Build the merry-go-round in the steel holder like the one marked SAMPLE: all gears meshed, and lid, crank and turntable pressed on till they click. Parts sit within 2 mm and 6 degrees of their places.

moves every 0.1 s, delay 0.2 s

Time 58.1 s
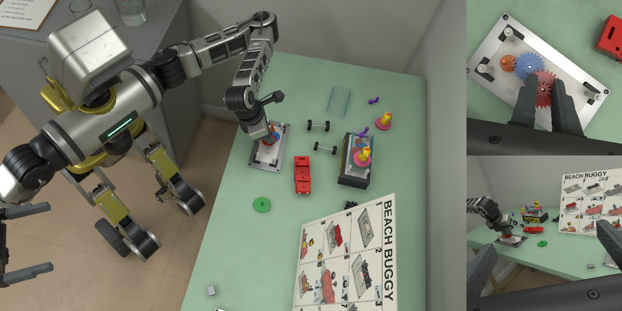C559 R418664307595507529530496405110e330721308 L528731403542590506515500401016e522687470

hold
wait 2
L500501500
hold
L500502500
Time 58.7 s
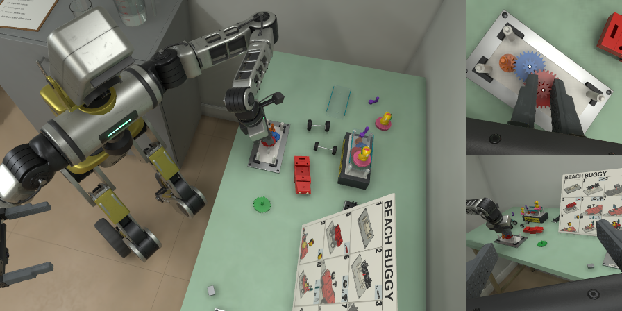C559 R418664307595507529530496405110e330721308 L528733403542590506515500401016e522688470

L500501500500500500515
L500501500500500500505
hold
hold
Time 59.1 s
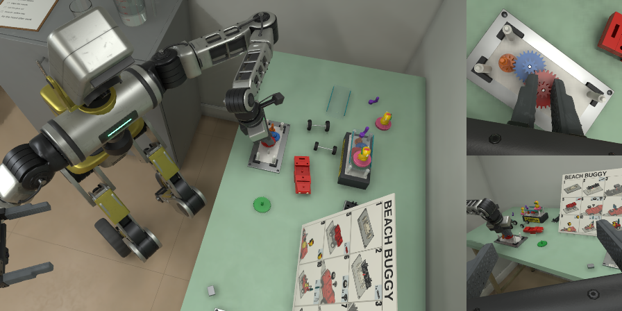C559 R418664307595507529530496405110e330721308 L528734403542590506515500401016e522688470

L500499500
L500493501
L500486500
L500482500
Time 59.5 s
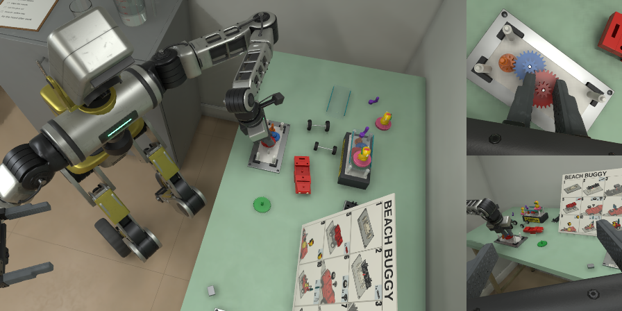C559 R418664307595507529530496405110e330721308 L528733403542590506515500401021e522688470

L500481498500501500503
L499480490500506500500
L497481479500514500512
L495487462500522501500e506488478
